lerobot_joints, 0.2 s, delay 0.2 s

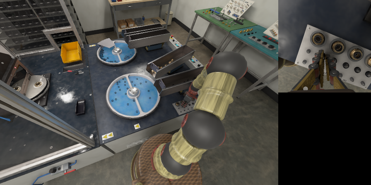R joints 49 18 41 94 0 28 -74, 366 -386 21, -1 0 -100, 42 -91 -1, 3. Torso joints 263. Base. Camera 44 162 903, 55 -19 -81, -33 -94 0
{"j1.pos": 49.0, "j2.pos": 17.5, "j3.pos": 41.1, "j4.pos": 93.5, "j5.pos": -0.2, "j6.pos": 28.2, "j7.pos": -73.9, "grip.pos": 2, "t1.pos": 262.7, "forward.pos": 0.0, "left.pos": 0.0, "turn_left.pos": 0.0}

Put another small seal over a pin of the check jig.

{"j1.pos": 49.1, "j2.pos": 16.0, "j3.pos": 40.3, "j4.pos": 94.3, "j5.pos": -0.2, "j6.pos": 29.7, "j7.pos": -74.0, "grip.pos": 0, "t1.pos": 262.7, "forward.pos": -0.1, "left.pos": 0.1, "turn_left.pos": 0.0}
